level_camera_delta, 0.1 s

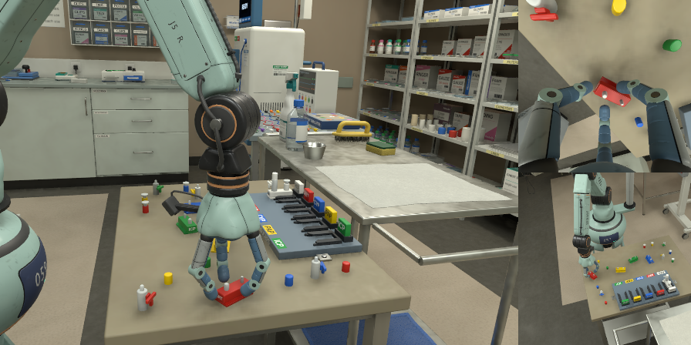R -36 345 577, 1 100 0, 71 -1 70, 42, tips 0 -29 147, 25 14 147, -25 15 147. Base. Camera 374, 1 28 96, 100 -4 0

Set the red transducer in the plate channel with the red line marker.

R500508500500500500499t500500500i500500500m500500500 B500500500
